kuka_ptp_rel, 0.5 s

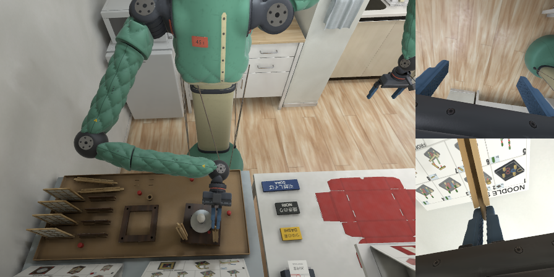R joints 61 27 -100 108 -18 -88 103, 764 21 265, 97 -6 -25, 6 100 0, 7. L joints 26 127 -91 114 115 -28 -28, 150 848 316, 0 0 -100, 0 -100 0, 110. Torso joints 943. Base. Camera 983 25 1146, -57 -4 -82, -2 100 -3

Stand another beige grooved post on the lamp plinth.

R: PTP_REL {A1 -0.56, A2 -0.03, A3 0.21, A4 -0.42, A5 -0.45, A6 0.33, A7 -0.01}
R: GRIP(0.1)
L: PTP_REL {A1 -0.06, A2 -0.04, A3 0.09, A4 -0.02, A5 -0.02, A6 -0.04, A7 0.08}
